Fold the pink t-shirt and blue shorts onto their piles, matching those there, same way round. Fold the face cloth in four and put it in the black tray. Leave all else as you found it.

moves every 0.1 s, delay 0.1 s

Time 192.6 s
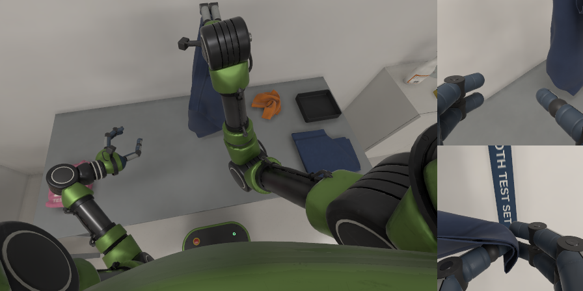C564 R494581386483505598500400505000t500495641i512508645m488507644e524638300 L421660340524526593585541466054t500536645i512465646m488465646e450653231

hold
hold
hold
hold
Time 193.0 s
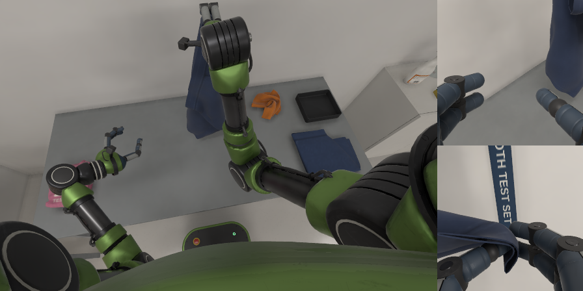C564 R494581386483505598500400505000t500495641i512508645m488507644e524638300 L421660340524526593585541466054t500536645i512465646m488465646e450653231

hold
hold
hold
hold
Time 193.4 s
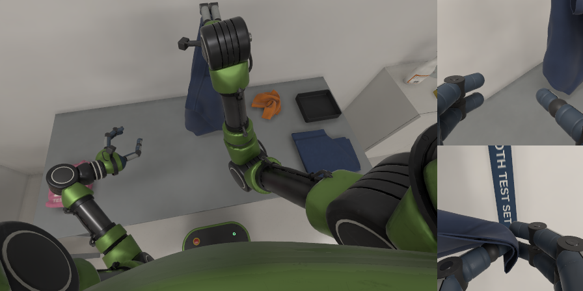C564 R494581386483505598500400505000t500495641i512508645m488507644e524638300 L421660340524526593585541466054t500536645i512465646m488465646e450653231

hold
hold
hold
hold
